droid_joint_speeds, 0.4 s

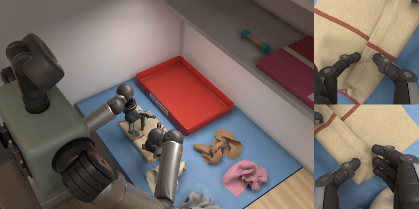R joints 29 19 -45 99 -77 -50 168, 476 16 36, 21 37 -91, 77 -63 -7, 20, tips 0 -20 144, 23 18 147, 0 18 147, -23 18 147. L joints 1 -9 -2 108 21 -103 4, 484 150 33, 12 -24 -96, -92 -38 -2, 20, tips 0 20 145, 23 -98 133, 0 -18 146, -23 -100 132. Torso joints 801. Base. Camera -92 -763 1349, 41 55 -73, 81 -59 1

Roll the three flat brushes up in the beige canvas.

[0.01, 0.00, 0.01, -0.03, 0.02, 0.01, -0.03, 0.84, 0.000, 0.000, 0.000, 0.000, 0.000, 0.000, 0.000, 0.000, 0.000, 0.000, 0.000, 0.000, 0.02, 0.00, 0.01, -0.03, 0.00, 0.01, -0.01, 0.84, 0.000, 0.000, 0.000, 0.000, -0.007, -0.007, 0.000, 0.000, 0.000, 0.000, 0.000, 0.000, 0.000, 0.000, 0.000, 0.000]
